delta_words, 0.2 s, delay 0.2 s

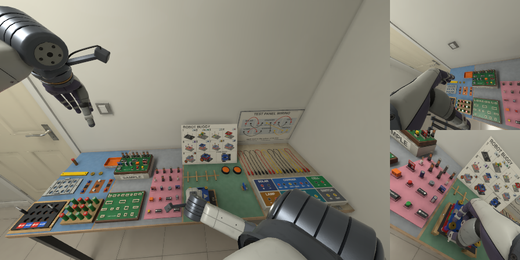R -22 696 331, 0 100 0, -8 0 100, 11, tips 14 28 124, 15 64 125, 7 44 69, -10 40 61, -21 39 54. L -335 198 365, 0 100 0, 61 0 -80, 96, tips 15 12 123, 21 -106 124, 4 -106 125, -13 -107 122, -28 -104 102. Base. Camera 788, 0 57 82, 100 0 0

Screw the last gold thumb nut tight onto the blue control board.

R left 3 up 1 tipnear 1 ccw 52 close 8t501506500i501495500m500499506r500501506l500500505 L left 1 down 1 away 1 tipaway 0 B500500500
